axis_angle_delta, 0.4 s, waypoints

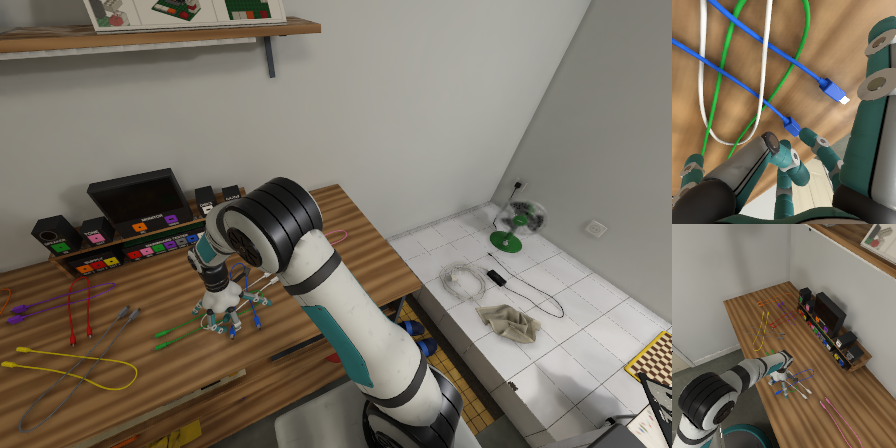R 494 288 31, -17 5 -98, -94 27 18, 41, tips 0 28 100, 112 -36 130, 16 23 147, -16 23 147, -111 -36 129. Base. Camera 17 155 783, 67 -30 -68, -41 -91 0

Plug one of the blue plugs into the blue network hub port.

position: 0.0 -0.3 -1.3; rotation: -0.69 -0.27 0.67 0.2; gripper: 4.1; thumb: 0.0 0.0 0.0; index: 0.0 0.0 0.0; middle: 0.0 0.0 0.0; ring: 0.0 0.0 0.0; little: -0.1 -0.1 0.0
base: 0.0 0.0 0.0
